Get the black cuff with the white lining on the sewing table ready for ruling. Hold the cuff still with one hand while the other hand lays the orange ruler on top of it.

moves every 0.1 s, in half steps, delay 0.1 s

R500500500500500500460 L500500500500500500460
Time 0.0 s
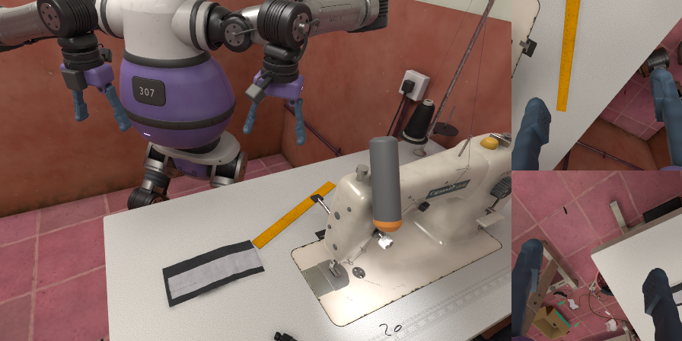C539 R418583395500600500595500469100e349546433 L511581384500600500405500531100e564529444

R504500498499504497460 L500500500500500500460
R508502491501508494460e503494499 L503500499500502500460
R514502483503516488460e496490502 L504502500500502500460
R520502477503522483460e500494500 L504502500499502502479
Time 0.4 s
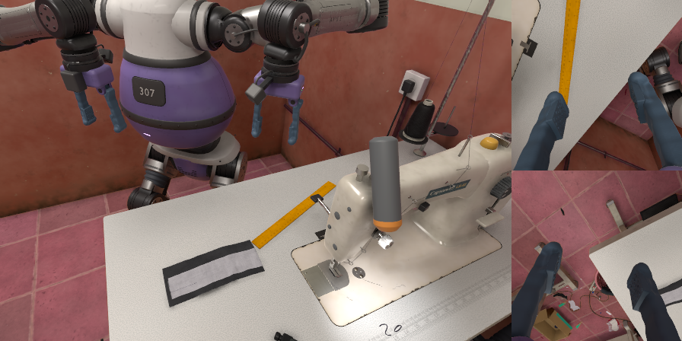C539 R419583394504600500594497465060e349546433 L512581384500600500405500532060e564529444

R521502475502526480460 L504502500497504501500
R524502475503528479460 L507502500497506501500
R522502474503528479470 L509504501499506502500
R524502475501528478500 L510502499499504502500
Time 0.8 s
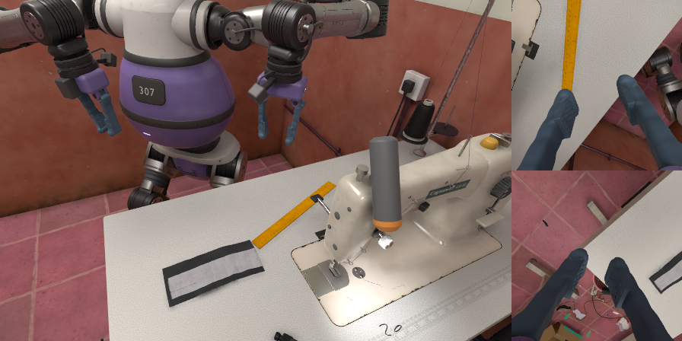C539 R424584388519598501583485447015e350547433 L513581384499600499406500535041e566533445

R523502476501528478500 L512502500497506501500e504522505
R521502475503528479500 L512502500497508501500e505518507
R521502475503528479500 L512502500497508501500e504510509
R520502477501526478500 L514504499497508501500e504498514
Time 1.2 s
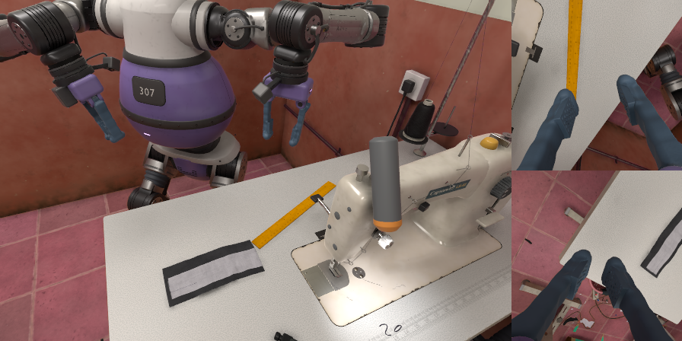C539 R429584383534594497566474430014e349551433 L515582384498600497408499539041e567539446

R518502478501528478500 L514504499497508501500e505488519
R519500479503528479500 L514504499497508501500
R520500477503528479500 L514504499496508502500
R520502477502528476500 L514504499496508502500
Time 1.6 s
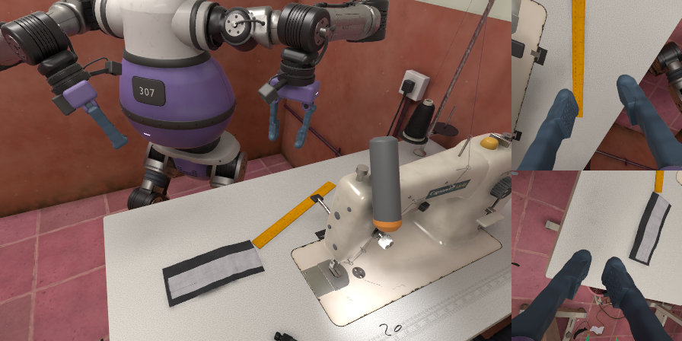C539 R433584378548587490545466417014e348556433 L518583384497600495411499545041e568537450

R518502478501528478500 L513502501497508501500
R518500478503528479500 L512504500497510501500
R518500478503528479500 L514504499496510502500
R518500478501528478500 L514504499496508502500
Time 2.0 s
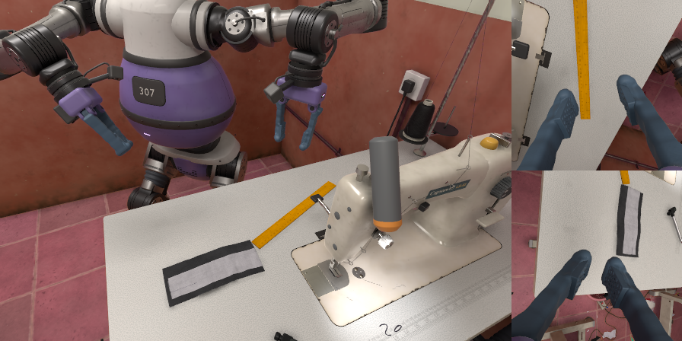C539 R437584373559579481520463409014e346561434 L521584384495600493414499551041e568532454

R518500478501528478500 L514502499497508501500
R518500478503528479500 L514504499497508501500
R519502476503528479500 L514504499496508502500
R520500477501528478500 L514502499496508502500
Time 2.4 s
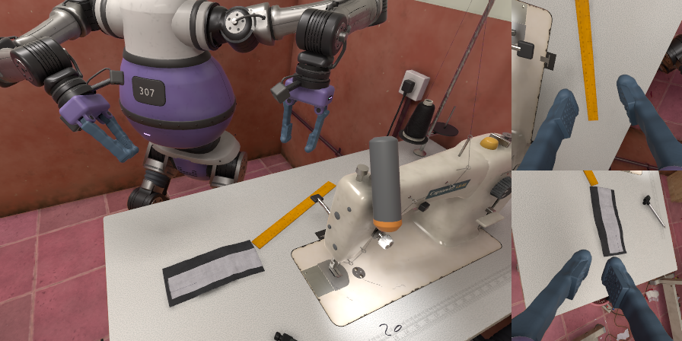C539 R441585368565569469494463407014e346566435 L525585384493599491417499557041e568529458

R519500479501528478500 L513504501496508502500
R518500478503526479500 L514504499497510501500
R516502477503526479500 L514504499497510501500
R517502475503528479500 L513504498499508502500
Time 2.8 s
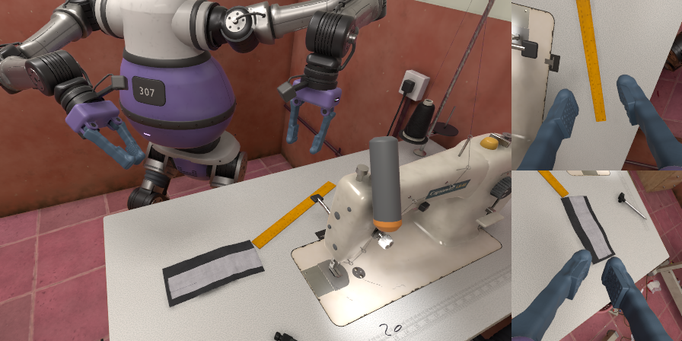C539 R445585363568559456469469410014e347570436 L528585383491599489422500562041e568527461

R519500476503530479500 L512502500498506503500
R518500473501530478500 L512502500496506502500
R518500473501528478500 L512502500497506501500
R518502473503528479500 L507502500497506501500
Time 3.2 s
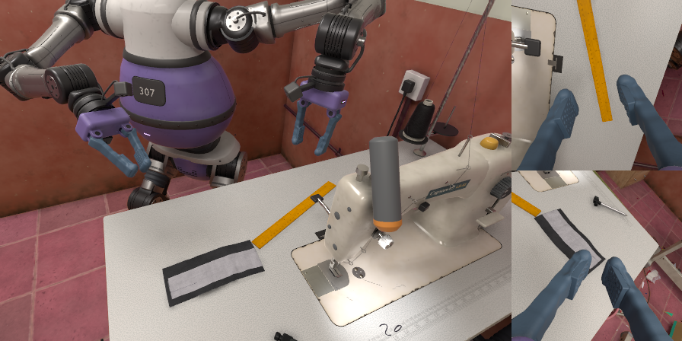C539 R449585357566548443446477419014e350575437 L530586383488599488425499566041e568526463

R518502473503528479500 L507502500499506502500
R520500474501528478500 L507502500500504500500
R519500472503528479500 L507502500500504500500
R519502472503528479500 L504502500
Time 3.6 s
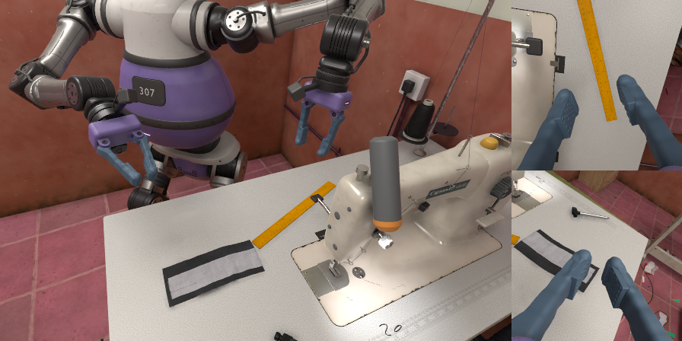C539 R453585351560539430428490432014e358581438 L532586383487598487428500569041e569526464

R516502477503522483500 L504502500497502501500
R511502485502516489500
R505500491499510495500
R502500497499504497500
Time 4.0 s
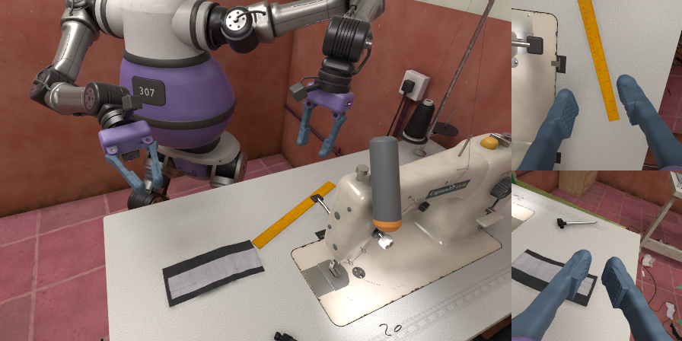C539 R456585347553535423418499443014e367586439 L533587383487598486429500570041e569526465

hold
hold
hold
R500504500 L500504500
R500516500e498514499 L500514500e500514500
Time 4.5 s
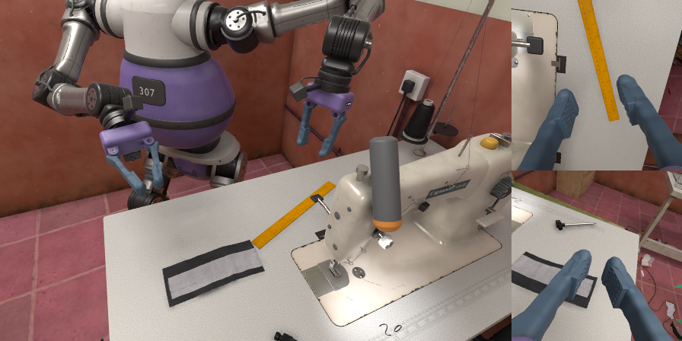C539 R456585347553534422417500444014e368587440 L533587383487598486429500570041e569526465

R500530500e498530499 L500528500e500532500
R500540500e500542500 L501540498e500542500
R500548500e501546503 L501550498e501544498
R500552500e501546503 L500552500e501542498
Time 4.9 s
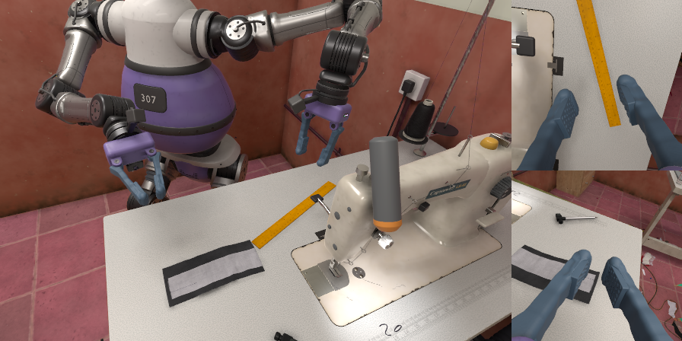C539 R456593347553534422417500444014e368593440 L533594383487598486429500570041e569531465

R500546500e499542502 L499546502e500540500
R500540500e500540500 L502540501e500538500
R500538500e500538500 L500538500e500538500
R500536500e500536500 L500536500e500538500
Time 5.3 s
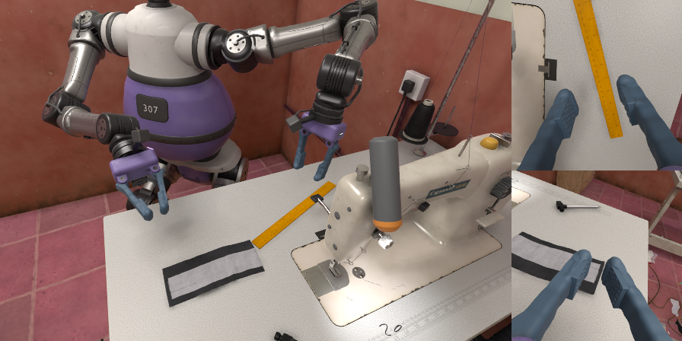C539 R456603347553534422417500444014e368602440 L533604383487598486429500570041e569540465

R500534500e500536500 L500534500e500536500
R500534500e500536500 L500534500e500536500
R500536500e500536500 L500536500e500536500
R500536500e500536500 L500536500e500536500
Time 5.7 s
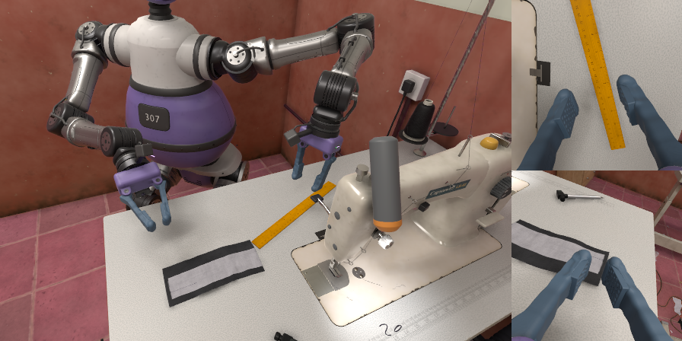C539 R456611347553534422417500444014e368610440 L533612383487598486429500570041e569548465

R500534500e500536500 L500534500e500536500
R500528500e499532497 L500528500e500536500
R500514500e500522496 L500516500e500528500
R500504500
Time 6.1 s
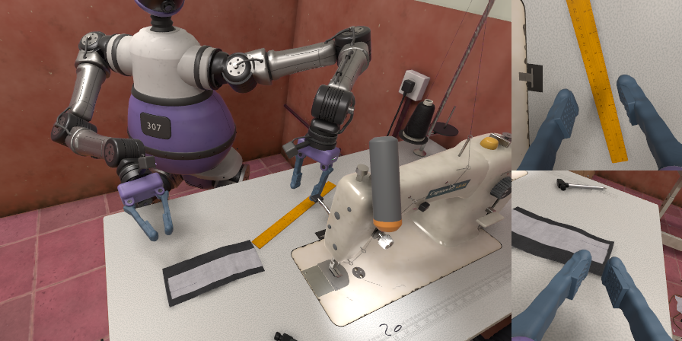C539 R456618347553534422417500444014e368618440 L533619383487598486429500570041e569556465

hold
hold
hold
R501504498 L500504500
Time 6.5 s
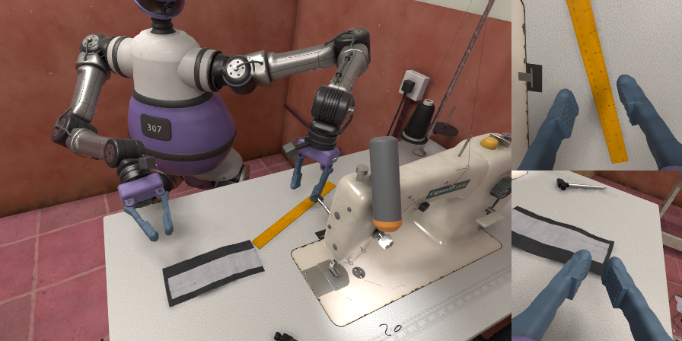C539 R456617347553534422417500444014e368619440 L533619383487598486429500570041e569558465

R510510487e506486494 L500514500
R520520474e516472488 L500528500
R529532459e536464486 L500544500
R533540452e551458488 L500550500
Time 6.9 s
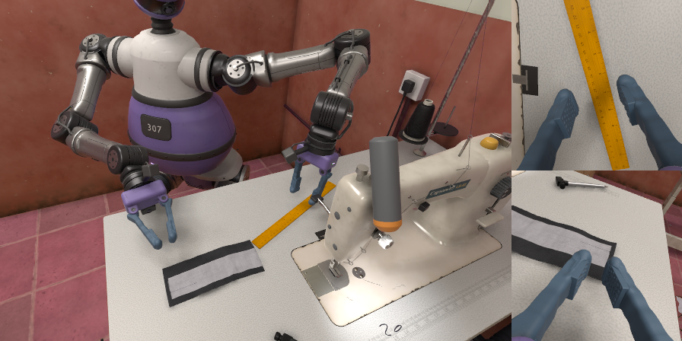C539 R459621343553534422417500444014e370616438 L533623383487598486429500570041e569558465

R525538461 L502544501
R514532476 L502532501
R506530490 L500522500
R504524498e505496499 L498518499
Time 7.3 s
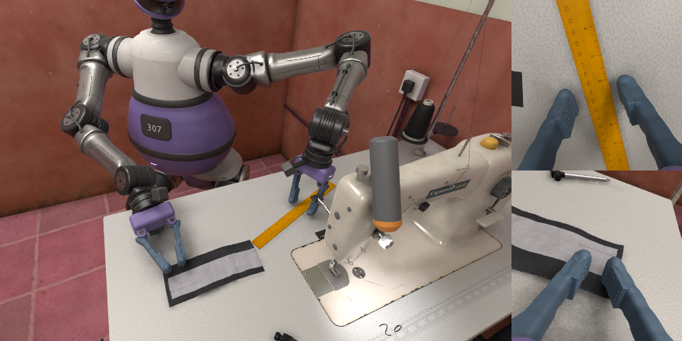C539 R464628335553534422417500444014e380610437 L533632383487598486429500570041e569559464

R501512498 L498512499
R499510497
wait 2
L500512500500500500490
L500512500500500500490
L500512500500500500490
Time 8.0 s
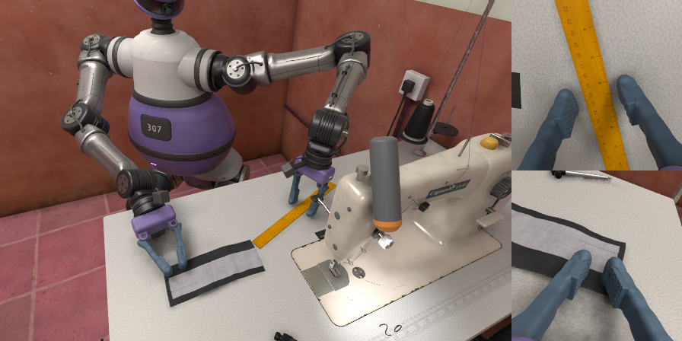C539 R464630335553533422417500444014e381609437 L533632383487598486429500570041e569560463

hold
hold
L501512498501500498490
L501512498501500498490
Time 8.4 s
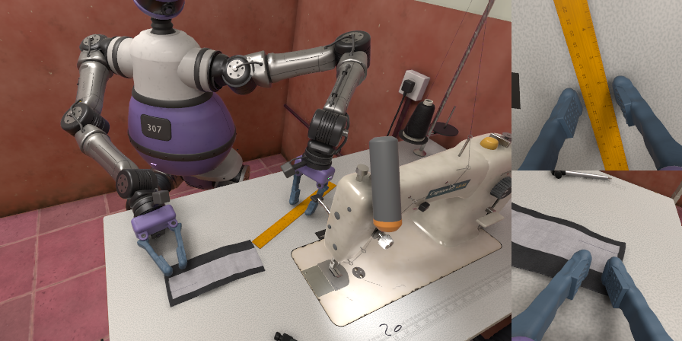C539 R464630335553533422417500444014e381609437 L533632383486598486429500570033e569560463

L501512498500500500490
L501512498500500500490
L501510498500500500492
hold
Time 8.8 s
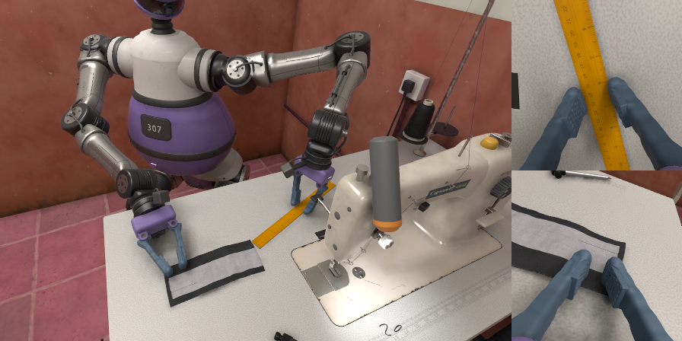C539 R464630335553533422417500444014e381609437 L533632383487598486429500570024e569560463

hold
R501502498500500500500 L501502498
L501502498500500500492
hold
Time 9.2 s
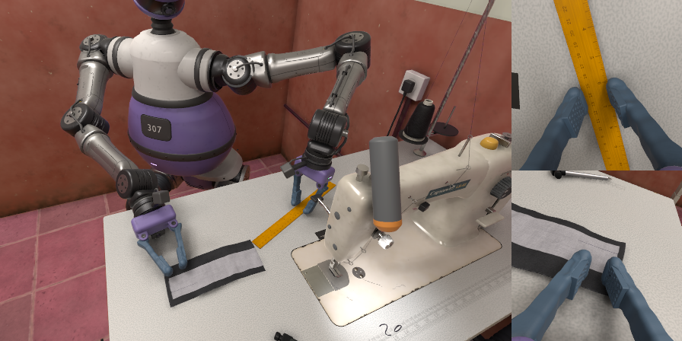C539 R464630335553533422417500444014e381609437 L533632383486598487429500570022e569560463

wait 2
R500504500 L500500500
R500506500 L498484503
R500508500 L494464506
L485448505
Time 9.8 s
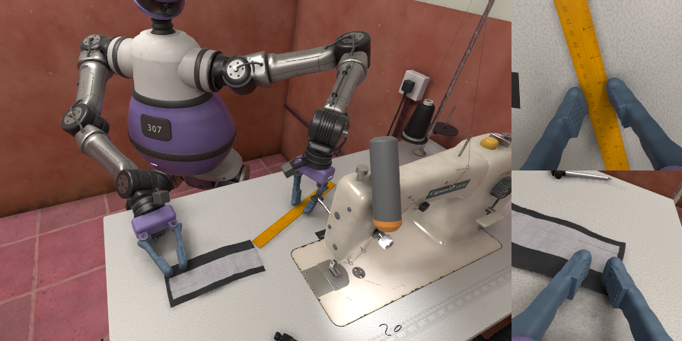C539 R464630335553533422417500444014e381609437 L533631384486598486429500570021e569559464

L473442498
L446454485502504501500
L423470469502506501500
L416484461500506500500
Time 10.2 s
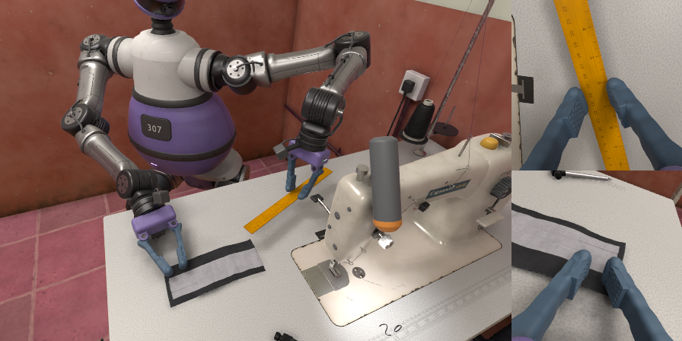C539 R464630335553533422417500444014e381609437 L526619383486598487430500571022e569560462

L422488459500506500500
L428492453499508502500e465652385
L431496444499510502500e437636381
L433500431500514500500e425588390
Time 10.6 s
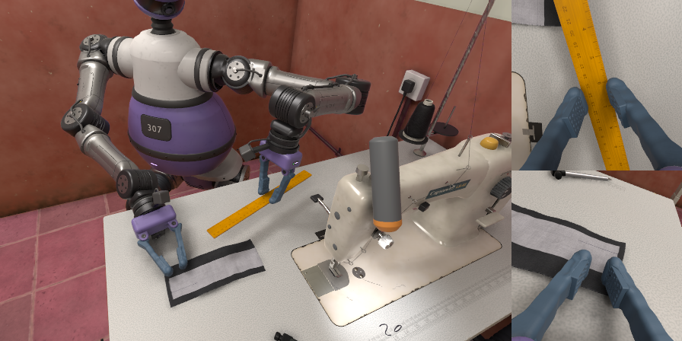C539 R465630335553533422417500444014e381609437 L509616374485598488433499575022e566586440

L441508422500518500500e430538409
L448512414498520499500e436512423
L455516409498522499500e435508432
L459518411497522501500e437496438
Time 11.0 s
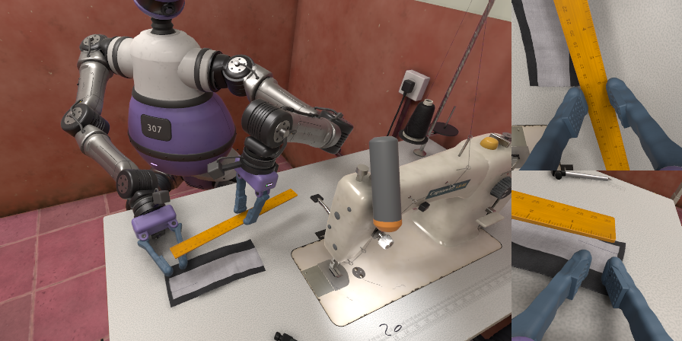C539 R465630335553533422417500444014e381609437 L496617358484598490443499582022e550598419

L463516416497520501500e443492451
L469514429497516501500
L479512449497512501500
L490508469497508501500
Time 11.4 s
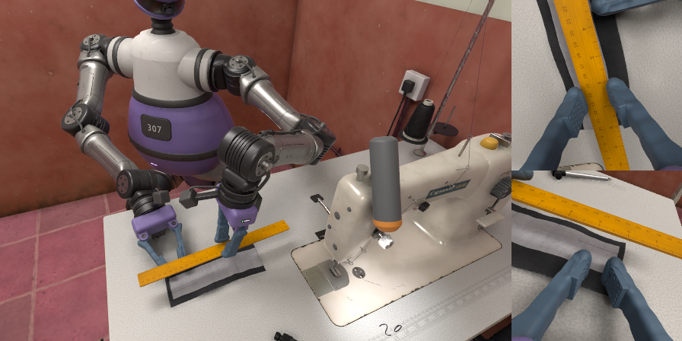C539 R465630335553533422417500444014e381609437 L487620340483598493456499590021e536598406

hold
hold
hold
hold
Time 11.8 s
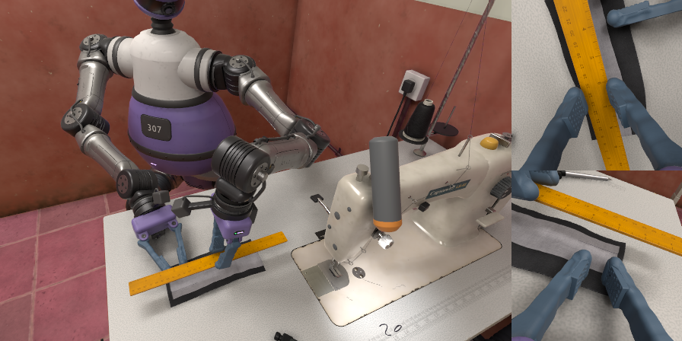C539 R465630335553533422417500444014e381609437 L486620337482598492460500591021e533597405

hold
L501504498
hold
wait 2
L500518500
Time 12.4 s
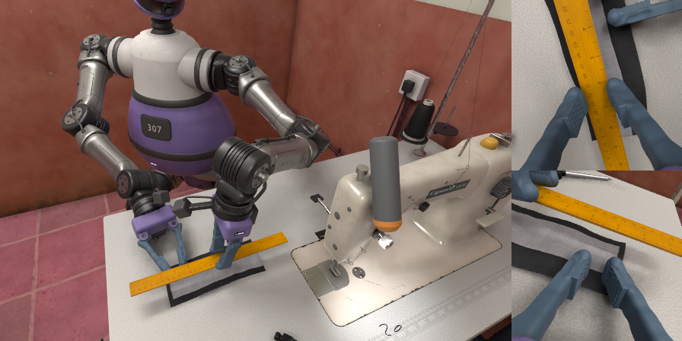C539 R465630335553533422417500444014e381609437 L486621336482598492459500591021e533598405

L500536500
L500544500
L498542499
L501532498
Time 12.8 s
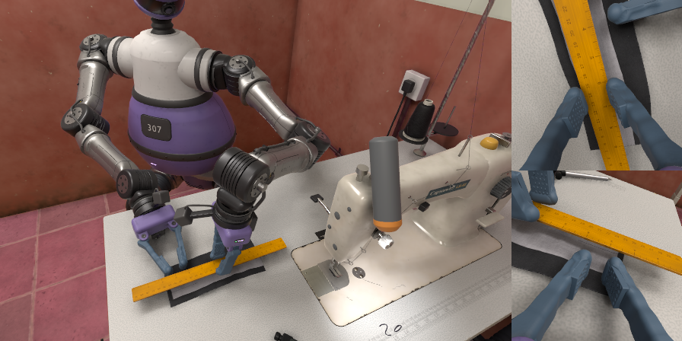C539 R465630335553533422417500444014e381609437 L486627337482598492459500591021e534600406

L501522498
hold
hold
hold
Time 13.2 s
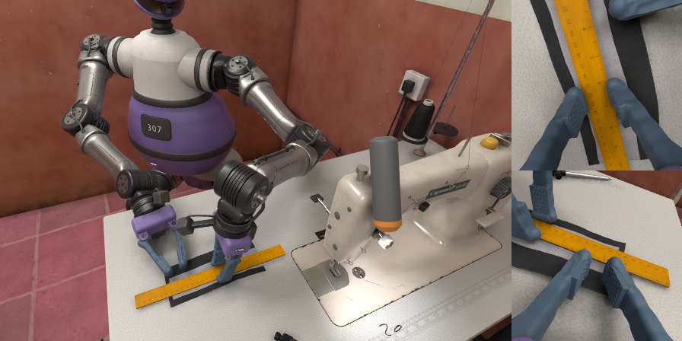C539 R465630335553533422417500444014e381609437 L486632337482598492459500591021e535602407

L500502500
L500502500500498500513
L500500500
L501496498
hold
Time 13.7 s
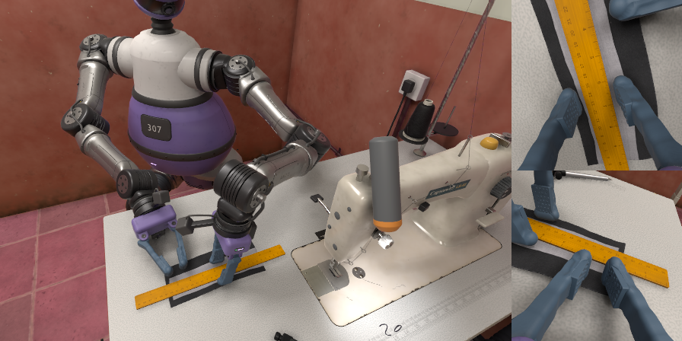C539 R465630335553533422417500444014e381609437 L486632337482598492459500591035e535602407

hold
hold
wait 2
L500488500
L502472501
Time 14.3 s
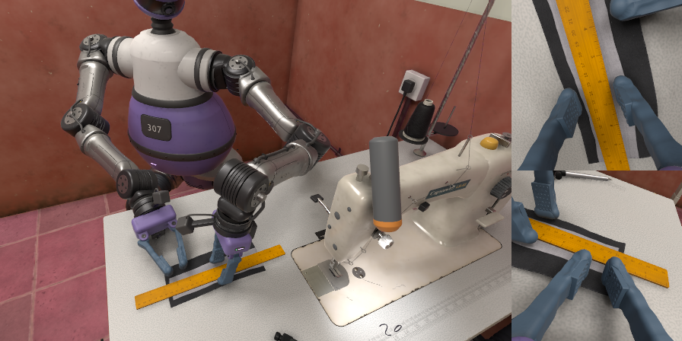C539 R465630335553533422417500444014e381609437 L486631337482598492459500591035e535602407

L503452502
R498506499 L506440501
R496494502 L508436502
R493476508 L510440503e501466494
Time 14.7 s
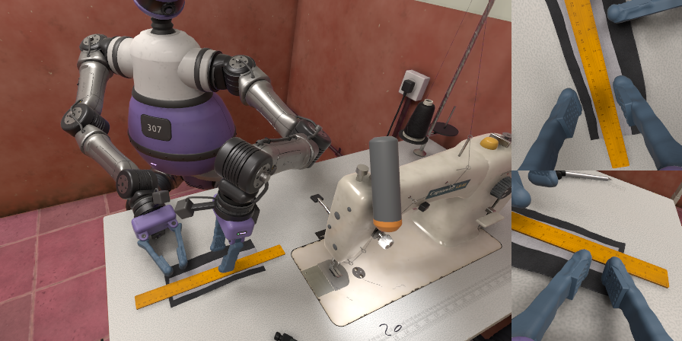C539 R464630335553533422417500444014e381609437 L487620337482598492459500591035e534598405

R486450520 L507454504e505464496
R480436530 L505470503e504474498
R475434534 L502486501e501486498
R475438534
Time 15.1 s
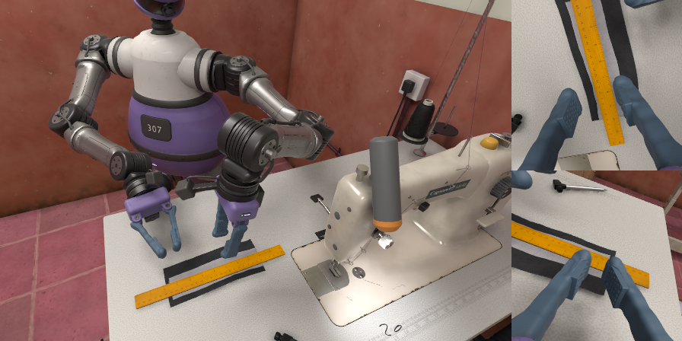C539 R461619340553533422417500444014e373609436 L488611338482598492459500591035e534592404

R481452528
R489470519
R493486508
hold
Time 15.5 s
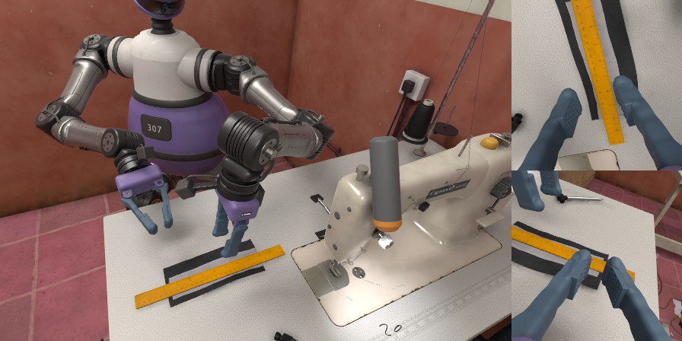C539 R457610346553533422417500444014e365607435 L488611338482598492459500591035e535591404

hold
hold
R502500501
hold
R502500501 L500498500
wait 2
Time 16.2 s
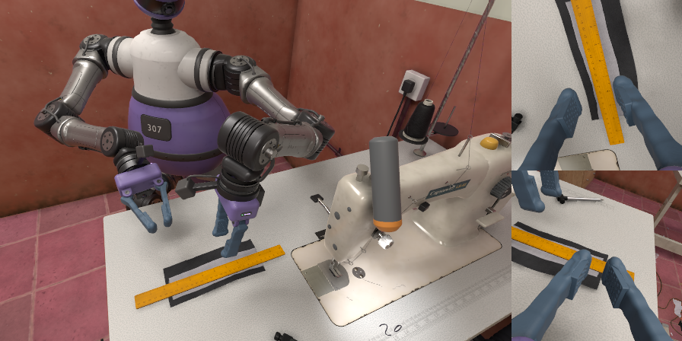C539 R457609346553533422417500444014e364607435 L488611338482598492459500591035e534591404

hold
hold
hold
hold
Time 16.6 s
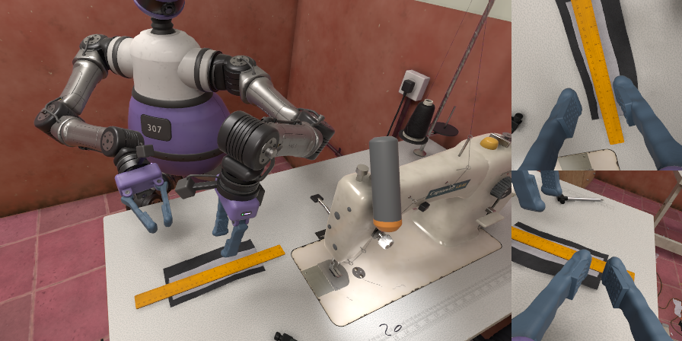C539 R457609346553533422417500444014e364607435 L488610338482598492459500591035e534591404

hold
hold
hold
hold
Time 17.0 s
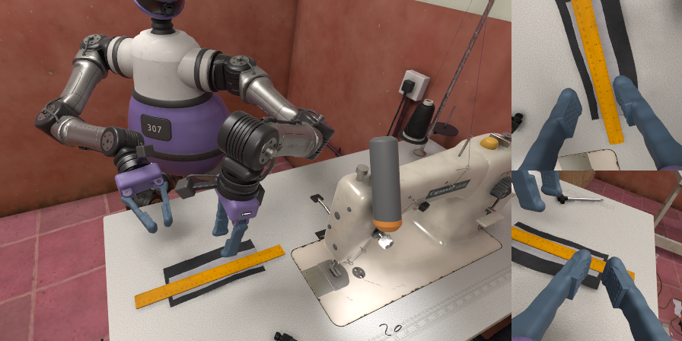C539 R457609346553533422417500444014e364607435 L488610338482598492459500591035e534591404

done
